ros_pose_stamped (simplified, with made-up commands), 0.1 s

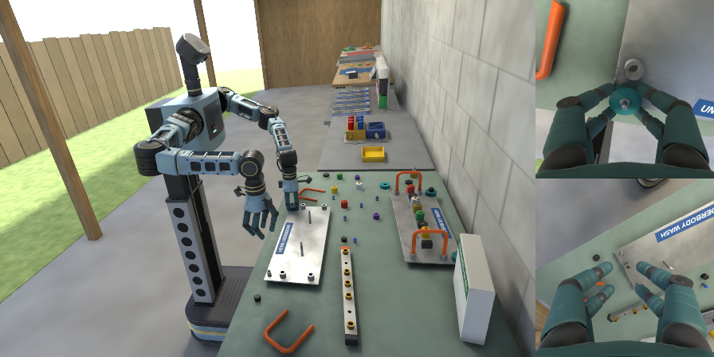R 407 -519 1030, 1 0 -100, 49 87 0, 29, tips 19 -23 131, 19 23 131, -19 23 131, -19 -23 131. L 437 -113 876, 0 0 -100, 16 -99 0, 26, tips 19 21 130, 19 -21 130, -19 -19 130, -19 20 130. Base. Camera 655 -1348 1607, -22 88 -43, 97 19 -12
right_pose: {position: {x: 0.4068, y: -0.5185, z: 1.0305}, orientation: {x: 0.255, y: 0.967, z: 0.001, w: 0.003}}
right_gripper: {position: 0.0295}
right_thumb: {thumb_x: 0.0186, thumb_y: -0.0229, thumb_z: 0.1309}
right_index: {index_x: 0.0186, index_y: 0.0227, index_z: 0.1311}
right_middle: {middle_x: -0.0186, middle_y: 0.0227, middle_z: 0.1311}
right_ring: {ring_x: -0.0186, ring_y: -0.0227, ring_z: 0.1311}
left_pose: {position: {x: 0.4367, y: -0.1132, z: 0.8758}, orientation: {x: 0.997, y: 0.078, z: -0.001, w: 0.002}}
left_gripper: {position: 0.0257}
left_thumb: {thumb_x: 0.0194, thumb_y: 0.0214, thumb_z: 0.1297}
left_index: {index_x: 0.0186, index_y: -0.0206, index_z: 0.1301}
left_middle: {middle_x: -0.0186, middle_y: -0.0191, middle_z: 0.1300}
left_ring: {ring_x: -0.0186, ring_y: 0.0205, ring_z: 0.1298}
base: {forward: 0.0000, left: 0.0000, turn_left: 0.000}

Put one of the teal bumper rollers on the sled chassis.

right_pose: {position: {x: 0.4070, y: -0.5187, z: 1.0303}, orientation: {x: 0.255, y: 0.967, z: 0.001, w: 0.003}}
right_gripper: {position: 0.0300}
right_thumb: {thumb_x: 0.0186, thumb_y: -0.0235, thumb_z: 0.1310}
right_index: {index_x: 0.0186, index_y: 0.0231, index_z: 0.1312}
right_middle: {middle_x: -0.0186, middle_y: 0.0231, middle_z: 0.1312}
right_ring: {ring_x: -0.0186, ring_y: -0.0231, ring_z: 0.1312}
left_pose: {position: {x: 0.4362, y: -0.1135, z: 0.8890}, orientation: {x: 0.997, y: 0.078, z: -0.001, w: 0.002}}
left_gripper: {position: 0.0309}
left_thumb: {thumb_x: 0.0193, thumb_y: 0.0234, thumb_z: 0.1296}
left_index: {index_x: 0.0186, index_y: -0.0226, index_z: 0.1300}
left_middle: {middle_x: -0.0186, middle_y: -0.0221, middle_z: 0.1300}
left_ring: {ring_x: -0.0186, ring_y: 0.0234, ring_z: 0.1297}
